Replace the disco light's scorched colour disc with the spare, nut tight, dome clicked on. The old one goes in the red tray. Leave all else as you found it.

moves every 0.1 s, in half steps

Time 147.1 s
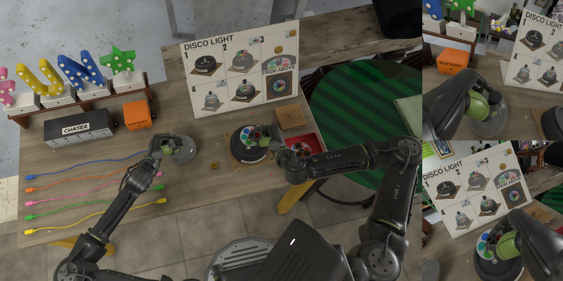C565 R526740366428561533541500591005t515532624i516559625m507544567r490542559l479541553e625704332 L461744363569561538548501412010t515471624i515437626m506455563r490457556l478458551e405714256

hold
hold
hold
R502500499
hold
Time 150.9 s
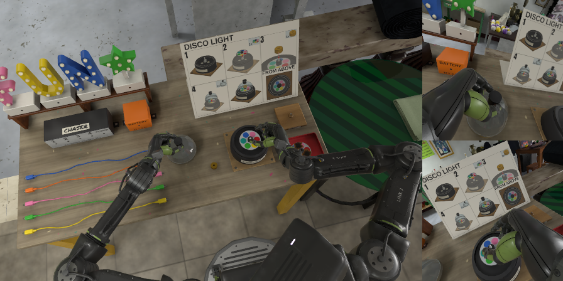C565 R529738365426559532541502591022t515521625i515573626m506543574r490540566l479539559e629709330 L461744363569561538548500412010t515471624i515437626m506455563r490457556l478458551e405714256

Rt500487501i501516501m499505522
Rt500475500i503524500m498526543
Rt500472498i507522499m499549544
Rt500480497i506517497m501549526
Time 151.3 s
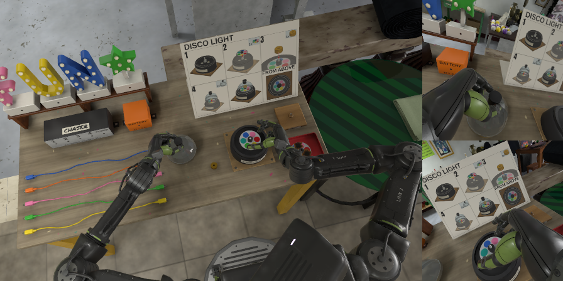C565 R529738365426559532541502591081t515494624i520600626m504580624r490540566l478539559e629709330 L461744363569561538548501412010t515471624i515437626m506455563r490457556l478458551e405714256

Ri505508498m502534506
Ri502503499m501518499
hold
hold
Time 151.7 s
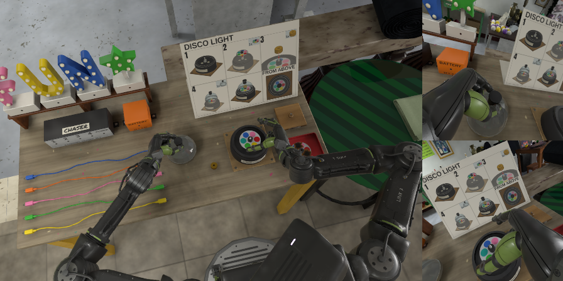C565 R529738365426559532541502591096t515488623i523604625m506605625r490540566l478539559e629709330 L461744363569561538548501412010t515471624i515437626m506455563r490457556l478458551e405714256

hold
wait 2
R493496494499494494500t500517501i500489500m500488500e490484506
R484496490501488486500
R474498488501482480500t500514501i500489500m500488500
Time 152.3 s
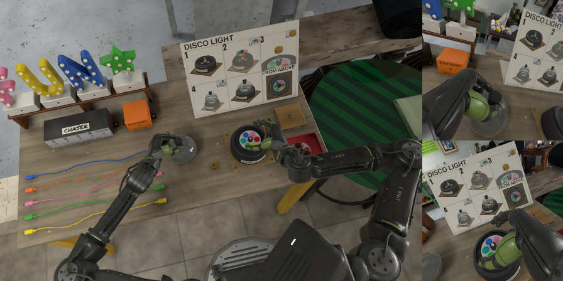C565 R526738364429564527535499594075t515503624i523593625m506595625r490540566l478539559e628707331 L461744363569561538548501412010t515471624i515437626m506455563r490457556l478458551e405714256

R466498486500478473500t500513500i501489500m500488500
R465498483503476472500t500508500i501488500m500488500
R463498481503476472500t500506500i500491500m500490500
R463496483502476474500t500503500
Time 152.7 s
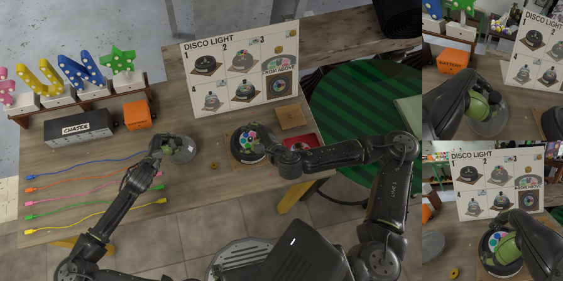C565 R518739360440578516516493598053t515513624i524580626m506581625r490540566l478539559e620701335 L461744363569561538548501412010t515471624i515437626m506455563r490457556l478458551e405714256

R463496483502476474500i500499500m500499500l501500500e455466516
R463498483501476471500t500507500i500497500m500498500r500500498l501500499e451460515 Le501502502
R461498483501476471500t500501500i500498500r499500500l501500500
R461500481503474472500t500499500i500500499m500499500l500500501
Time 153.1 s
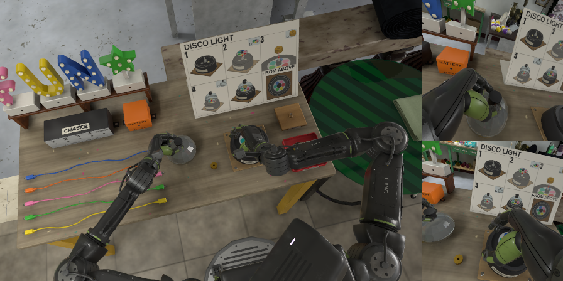C565 R510740356456590506496491599047t515517624i524578626m506579625r490540566l479539559e610694338 L461744363569561538548500412010t515471624i515437626m506455563r490457556l478458551e405715255

R463496481503474472500i500501500r500500501
R465500482503476472500
R465502482503476472500
R467504484501476471500
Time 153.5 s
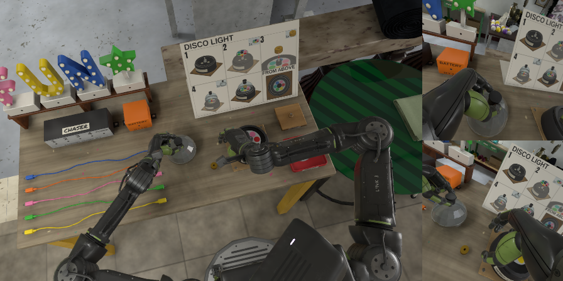C565 R502741353476597501475493596049t515515624i524579626m506579625r490540566l479539560e598688340 L461744363569561538548500412010t515471624i515437626m506455563r490457556l478458551e405715255

R469506484503476472500e445474499
R473510485502476474500e445480497
R475516486502476474500e447490498
R473536485501482480500e445508499
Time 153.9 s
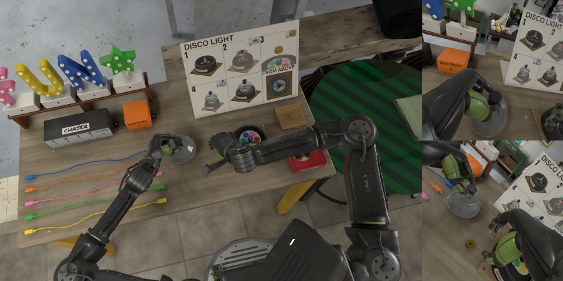C565 R496744350496600500456498590049t515515624i524579626m506579625r490540566l479539560e586684340 L461744363569561538548501412010t515471624i515437626m506455563r490457556l478458551e405714256

R471558485501488488500e451522501
R482566490
R493556494
R501534496
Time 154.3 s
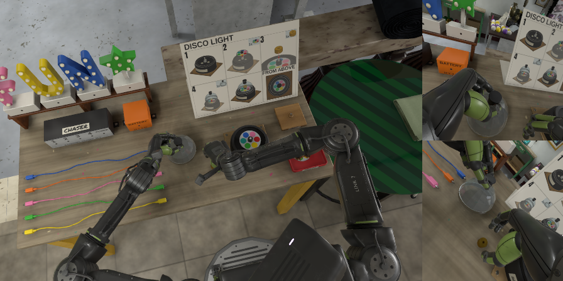C565 R493758348500600500453500588049t515515624i524579626m506579625r490540566l479539560e579690340 L461744363569561538548500412010t515471624i515437626m506455563r490457556l478458551e405715256

R502510499
R502498499
hold
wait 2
R504512499t500505500i500495500m500495500
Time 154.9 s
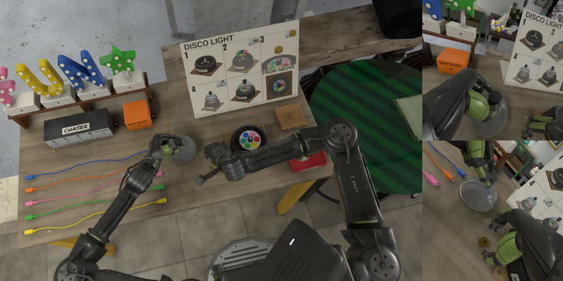C565 R492758348500600500453500588049t515515624i524579626m506579625r490540566l479539560e578691340 L461744363569561538548501412010t515471624i515437626m506455563r490457556l478458551e405715256

R504526499
R502526499t500505500i500495500m500495500
R502518499t500504500i500494500m500495500
R502514499t500504500i500494500m501495500
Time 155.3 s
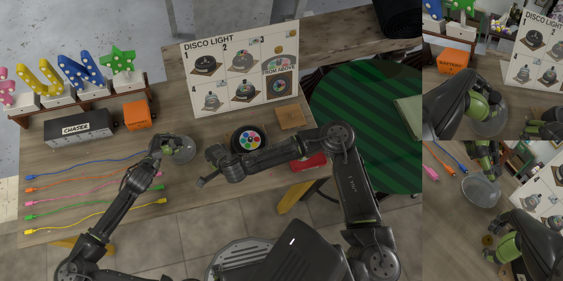C565 R493764348500600500453500588037t515520624i524572626m506573625r490540566l479539560e578695341 L461744363569561538548500412010t515471624i515437626m506455563r490457556l478458551e405715256

R502512499t500504500i500494500m501495500
R502506499t500504500i500494500m500495500
Rt500505500i500494500m500495500
Rt500505500i500494500m500495500
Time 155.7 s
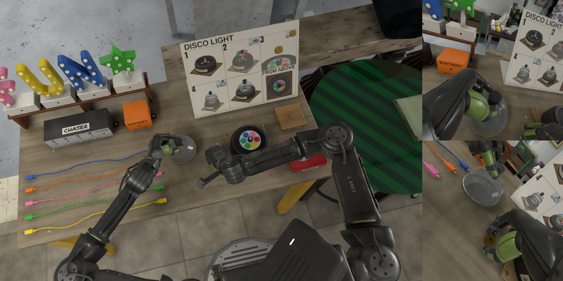C565 R493766348500600500453500588027t515524625i524565626m506567625r490540566l479539560e578696341 L461744363569561538548500412010t515471624i515437626m506455563r490457556l478458551e405715256

R502498499t500505500i500494500m500495500
Rt500505500i500494500m500495500
Rt500500499i500499499m500495500
Rt501508498i499495498m500497498r500500499l500500499
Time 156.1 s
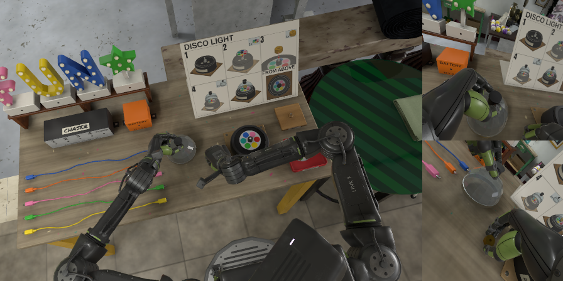C565 R493765348500600500453500588018t515528625i524560626m507562626r490540566l479539560e578696341 L461744363569561538548501412010t515471624i515437626m506455563r490457556l478458551e405715256

Rt501517495i498492497m499494497r500500497l500500497
Rt501518495l501500497
Rr500500497
R502494499i499491497m500494497r500500497l501501498
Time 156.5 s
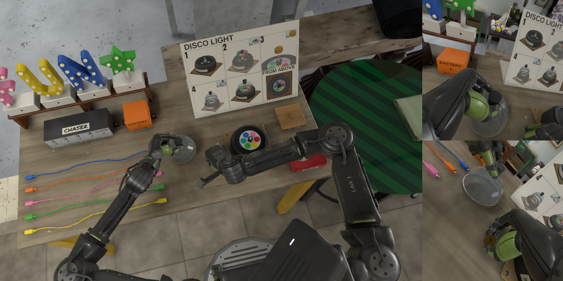C565 R493766348500600500453500588016t515530624i524560626m506561625r490540563l479539557e578696341 L461744363569561538548500412010t515471624i515437626m506455563r490457556l478458551e405715256

R502480499500496500500t502515496m500493497r500500497l500500498
R502462499500488500500r500500497l500500498e511472498
R502438499500462500500r500500497l500500498e529460499
R502422499500434498500e552452498
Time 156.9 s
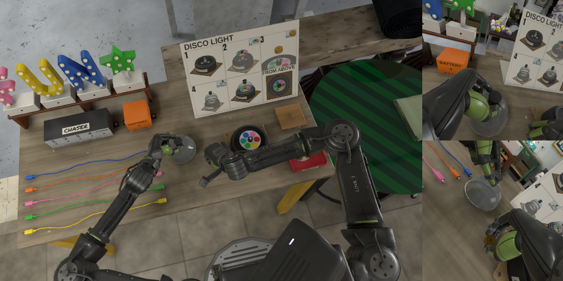C565 R493758348500600500442500581015t515530624i525559625m506561625r490540560l479540554e582691341 L461744363569561538548500412010t515471624i515437626m506455563r490457556l478458551e405715256

R508422502500424500500t502516495r500501497l500501498e557452495
R513432505500426500500t502518495i497491497m500492497l500501498e551466494
R517440508500430500500t502520494i497490497m500491496
R526456512500434500500t502521493i497489496m500490496r499501499l500501499
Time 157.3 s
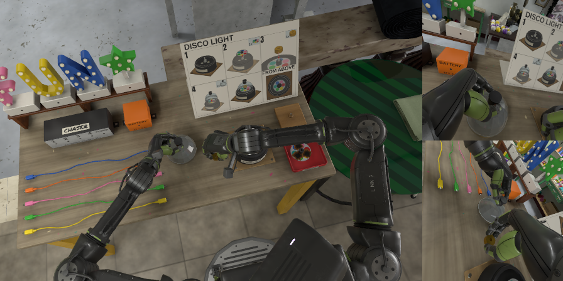C565 R495743349501600500408501538015t515530624i524560626m506562625r490541557l478541552e593683339 L461744363569561538548500412010t515471624i515437626m506455563r490457556l478458551e405715256

R535468518500434502500e540546505
R542478522500432500500r500502499e529564507
R555490529500430500500
R565498536500426500500
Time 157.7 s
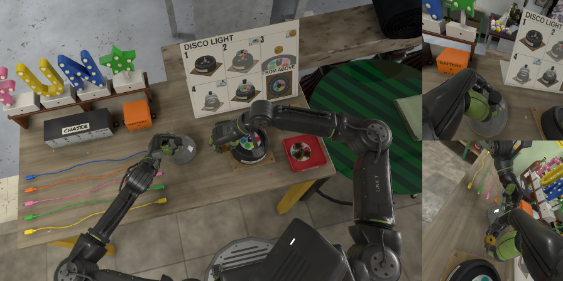C565 R502739353500600500400500495015t515530624i524559626m506561625r490543556l478542551e600694340 L461744363569561538548501412010t515471624i515437626m506455563r490457556l478458551e405714256

R575502540500418498500
R582504544502410499500
R578506543500414498500
R562506533500432498500e456498504 Le500498502
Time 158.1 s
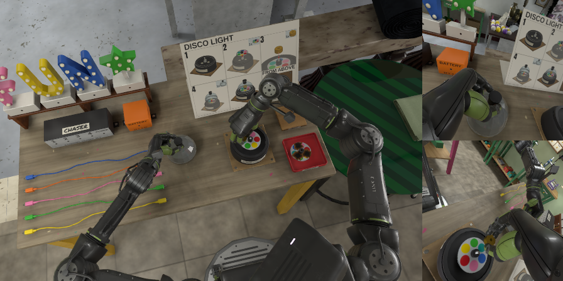C565 R520739364499600500427499432015t515530624i524559626m506561625r490543556l478542551e595701341 L461744363569561538548500412010t515471624i515437626m506455563r490457556l478458551e405714255

R539504517500456498500e467494502
R519502507500480498500e482496500
R506500499500494498500t502518494i498490496m500491496
Rt502514496i498492497m500493497
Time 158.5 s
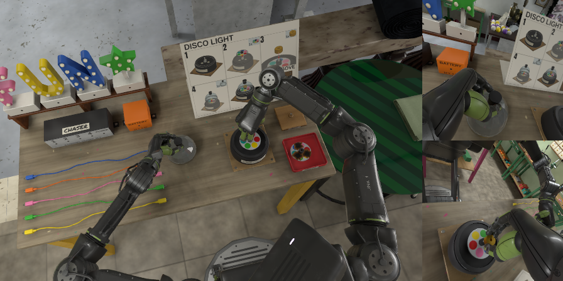C565 R525740367499600499442499418015t515530624i524559626m506561625r490543556l478542551e592700341 L461744363569561538548500412010t515471624i515437626m506455563r490457556l478458551e405714255

R502498499
Lt502489497
R501502494
R502506492
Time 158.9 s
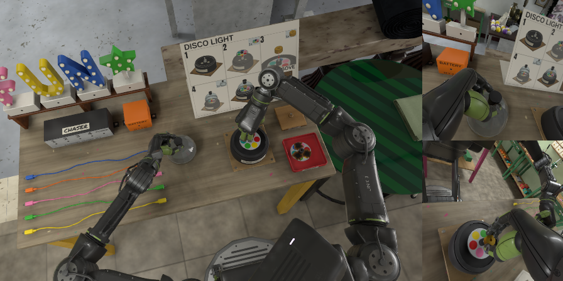C565 R525741367500600500442500418016t515530624i524560625m506561625r490543556l478542551e592700341 L461744363569561538548500412010t516471624i515437626m506455563r490457556l478458551e405714255

R503510497
R504514499
R502516499
R502512499
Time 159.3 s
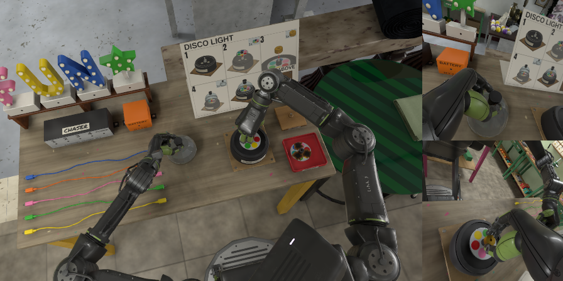C565 R525744366500600499442500418016t515530624i524560625m506562625r490543556l478542551e592702341 L461744363569561538548501412010t516471624i515437626m506455563r490457556l478458551e405714255

hold
Rt501516495i499491497
Rt501517495i499490497m500492497
Rt501515496i498491498m500493497
R502500499502504500500t501518494i498490497m500491496
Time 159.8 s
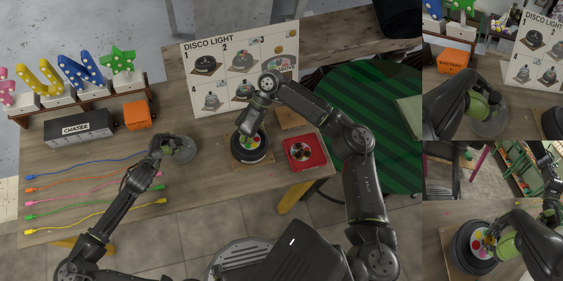C565 R525744366500600500442500418015t515530624i524559626m506561625r490543556l478542551e592702341 L461744363569561538548500412010t516471624i515437626m506455563r490457556l478458551e405714255

R502500499502514500500t501520493i497489496
R502500499500528500500t502521493m500490496
R502500499500546500500
R502500500500566500500e566496491
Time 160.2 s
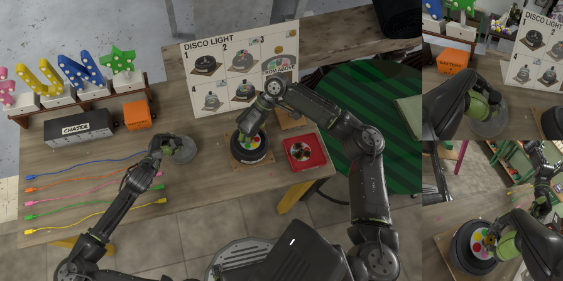C565 R525744366501600500422500437015t514530624i524559626m506561625r490543556l478542551e599703341 L461744363569561538548500412010t516471624i515437626m506455563r490457556l478458551e405714256

R502500500500584502500
R502500500501596502500
R501498502501594502500
R501498502500590502500e547458482
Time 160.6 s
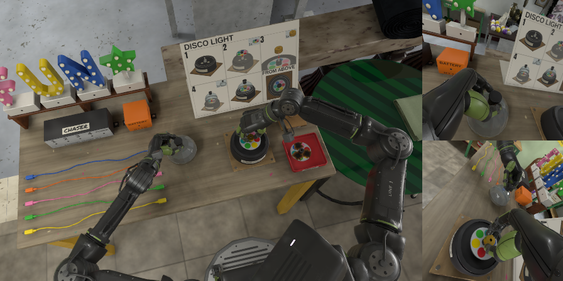C565 R525745366501600500400501502015t515530624i524559626m506561625r490543556l478542551e615700337 L461744363569561538548501412010t516471624i515437626m506455563r490457556l478458551e405715255

R501498502500584502500
R502498500501578502500
R502498500501576502500e501456494
R502498500500576502500 Lt500489497
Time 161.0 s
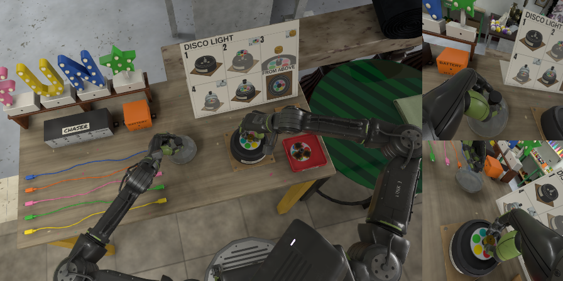C565 R525745366500600500418500557015t515530624i524559626m507561625r490543556l478542551e619690335 L461744363569561538548501412010t516471624i515437626m506455563r490457556l478458551e405714256

R502498500500576500500
R502500500500584500500e458476511
R502500500500596502500
R502500500500602502500e424480517
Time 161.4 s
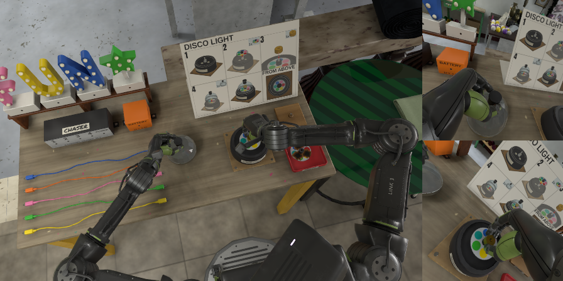C565 R525745367500600500471500596015t515530624i524559626m506561625r490543556l478542551e610685337 L461744363569561538548500412010t515471624i515437626m506455563r490457556l478458551e405714256

R502500500498602501500
R502500500498604500500
R502500500498604500500e404498508
R504500499498604500500
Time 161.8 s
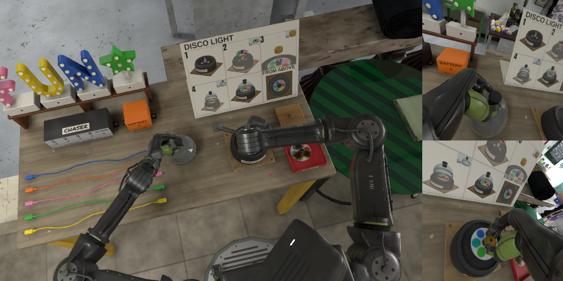C565 R525745367500600500547500588015t514529624i524558625m506561625r490543556l478542551e591683339 L461744363569561538548500412010t515471624i515437626m506455563r490457556l478458551e405714256

R504500499498602500500e409492495
R504502499498602500500e412470483
R505502497500604502500e414472480
R503500497500604502500e425488480
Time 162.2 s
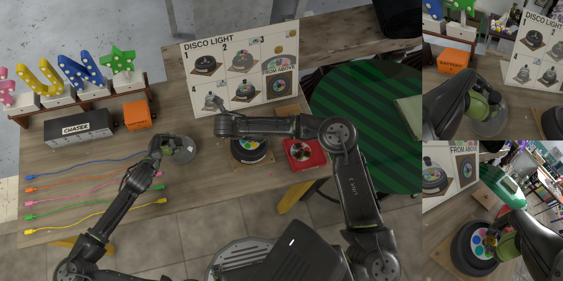C565 R525745367500600501596500530015t514529624i524558625m506561625r490543556l478542551e573679337 L461744363569561538548501412010t515471624i515437626m506455563r490457556l478458551e405714256

R503500497498602501500
R503500497498572501500t505522493e469540501
R503500497498530501500
hold
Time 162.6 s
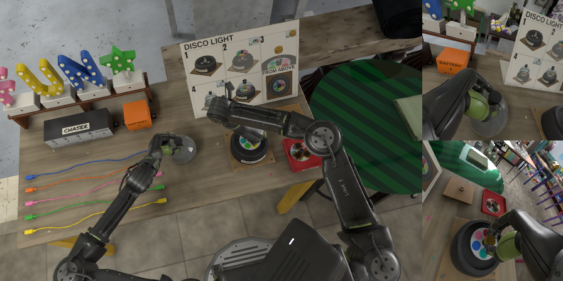C565 R525745367501600500599499487015t514529624i524558625m506561625r490543556l478542551e565683336 L461744364569561538548500412010t515471624i515437626m506455563r490457556l478458551e405714256

hold
R499500498500496502500t504520494i498491497m499491496
R497502497500488502500t502509498i499496499m500496499
R497500495500468502500t500499500i500500499m501500500e505482497
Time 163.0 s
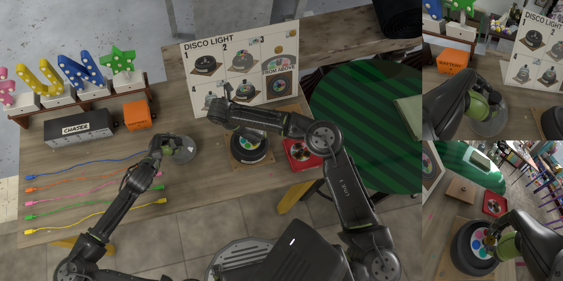C565 R525745367500600500600500494016t515529624i524560626m506562625r490543556l478542551e565683336 L461744363569561538548501412010t515471624i515437626m506455563r490457556l478458551e405714256

R499500496500444502500t499497500i500502500m501502500e515464495
R499500498500420500500t499495500i500503500m500504500
R499500498500404500500t499494500i499508500m500506500r500499502l500499501
R503498497500398500500t500498500i499508499r500498506l500499503
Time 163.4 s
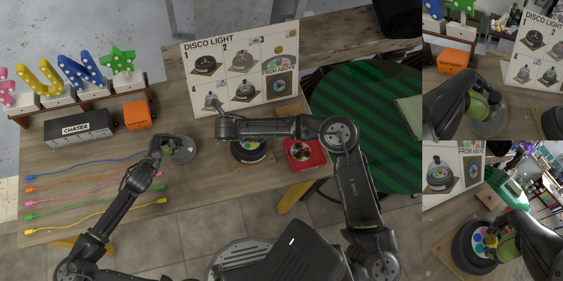C565 R524745367500600500584500554028t514524624i523567626m507567626r490542557l478541552e573675336 L461744363569561538548500412010t515471624i515437626m506455563r490457556l478458551e405714256

R505496497500396500500i500505499m500503500r500499504l500499503
R505496497500398500500i500501500m499500500r500499502l501499505
R503498497500398498500t501501500r500498504l500500503e582490499
R502498499502398499500i500499500m500499500l500500503
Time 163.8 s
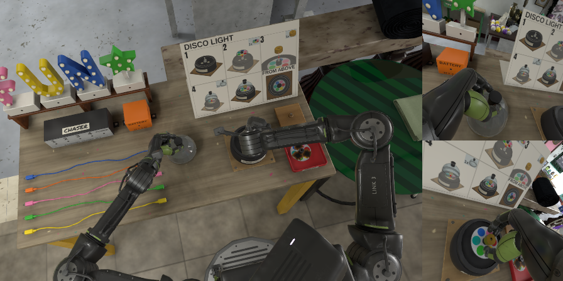C565 R525745366501600500520500598029t515525624i523569625m506568626r491540563l478540557e590672336 L461744363569561538548501412010t515471624i515437626m506455563r490457556l478458551e405714256

R504498499500398500500e596504492
R504498499500398500500r500501502l501499503
R504498499500400500500l501499502
R504498501500410500500e566522489
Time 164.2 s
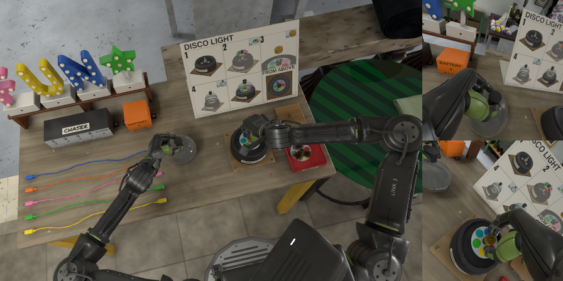C565 R525745366501600500446501584028t515525624i523569625m506568626r491540565l479539560e610675334 L461744363569561538548501412010t515471624i515437626m506455563r490457556l478458551e405714256

R504498501500424502500
R504498501500430502500
R503498503500432500500
R503498503500434500500
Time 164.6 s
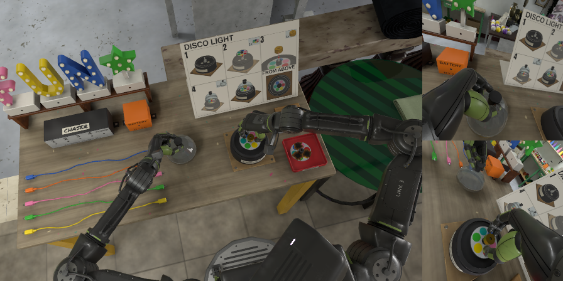C565 R525745366501600500411501545028t515525624i523569625m506568626r491540566l479539560e618680333 L461744363569561538548501412010t515471624i515437626m506455563r490457556l478458551e405714256

R502498500500432500500e507574514
R502500500500426500500e495602519
R504502499500418500500e473592520 Le502508500
R504500499500410498500
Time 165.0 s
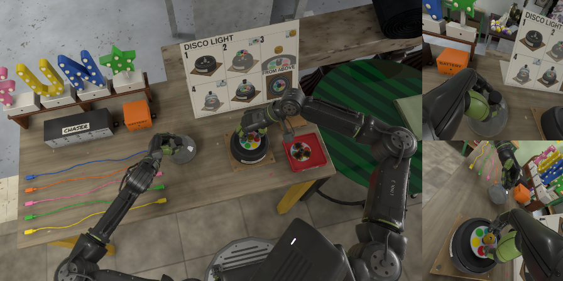C565 R526745367500600500401500488028t515525624i523569625m506568626r491540566l479539560e616697336 L461744364569561538548500412010t515471624i515437626m506455563r490457556l478458551e405715255

R502500499500400498500
R499498498502396500500
R499500498502396500500e393498520
R500498498500424498500
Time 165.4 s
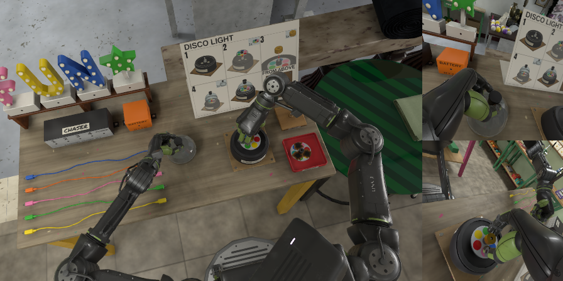C565 R525745367499600499436499423028t515525624i523569625m506568626r491540566l479539560e597702341 L461744364569561538548500412010t515471624i515437626m506455563r490457556l478458551e405715255

R500496498500466498500
hold
hold
hold
